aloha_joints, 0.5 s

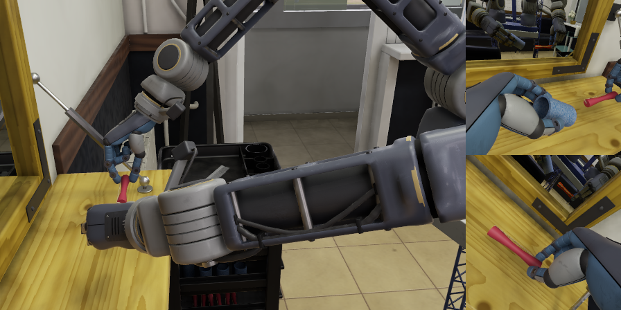R joints 13 42 -1 92 50 13 -43, 824 -231 91, 4 19 -98, 98 -22 0, 4, tips 13 29 104, 13 52 105, 5 38 53, -8 36 47. L joints 29 73 62 76 7 21 -14, 850 -61 111, -18 -80 -57, -98 22 0, 29, tips 13 -18 105, 18 -60 106, 3 -60 105, -10 -53 102. Torso joints 558. Camera 876 500 457, -29 -86 -42, -95 32 0
[0.515, 1.281, 1.075, 1.333, 0.118, 0.366, -0.244, 0.36, 0.013, -0.018, 0.105, 0.018, -0.060, 0.106, 0.003, -0.060, 0.105, -0.010, -0.053, 0.102, 0.221, 0.732, -0.016, 1.612, 0.873, 0.222, -0.750, 0.04, 0.013, 0.029, 0.104, 0.013, 0.052, 0.105, 0.005, 0.038, 0.053, -0.008, 0.036, 0.047, 0.558]

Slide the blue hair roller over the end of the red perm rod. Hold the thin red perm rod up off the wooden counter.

[0.550, 1.534, 1.285, 1.265, 0.219, 0.390, -0.294, 0.17, 0.013, -0.028, 0.103, 0.017, -0.053, 0.105, 0.003, -0.056, 0.104, -0.010, -0.053, 0.102, 0.164, 0.732, -0.114, 1.528, 0.870, 0.343, -0.742, 0.00, 0.013, 0.038, 0.102, 0.014, 0.044, 0.103, 0.005, 0.038, 0.053, -0.008, 0.036, 0.047, 0.558]
